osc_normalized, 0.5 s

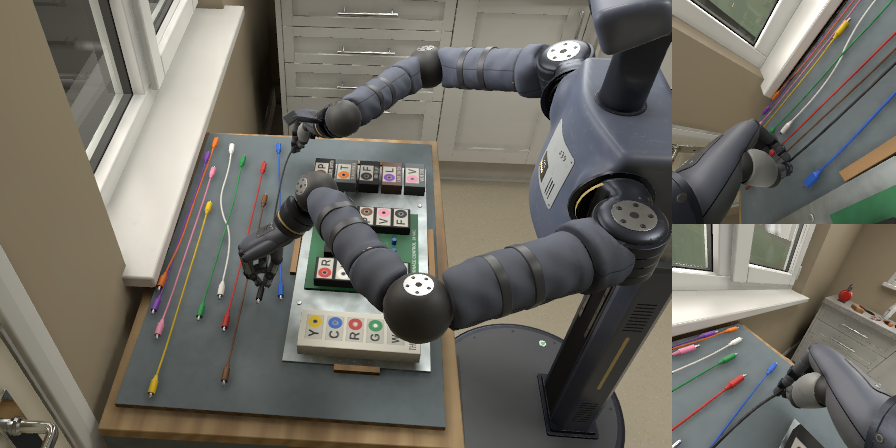R 622 -248 63, 35 -5 -94, 34 -92 17, 0, tips 7 47 123, 19 38 121, 6 45 63, -10 43 56, -22 42 50. L 632 143 56, -3 27 -96, -100 -2 3, 0, tips 13 -41 124, 16 -58 125, 7 -45 65, -10 -42 58, -22 -41 53. Base. Camera 445 889 977, 5 -70 -71, -100 -8 1

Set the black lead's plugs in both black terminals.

[0.042, -0.021, -0.192, -0.036, 0.003, -0.128, 1.00, 0.000, 0.000, 0.000, 0.000, 0.000, 0.000, 0.000, 0.000, 0.000, 0.000, 0.000, 0.000, 0.000, 0.000, 0.000, 0.044, 0.003, -0.148, 0.005, -0.026, 0.065, 1.00, 0.000, 0.000, 0.000, 0.000, 0.000, 0.000, 0.000, 0.000, 0.000, 0.000, 0.000, 0.000, 0.000, 0.000, 0.000, 0.000, 0.000, 0.000]
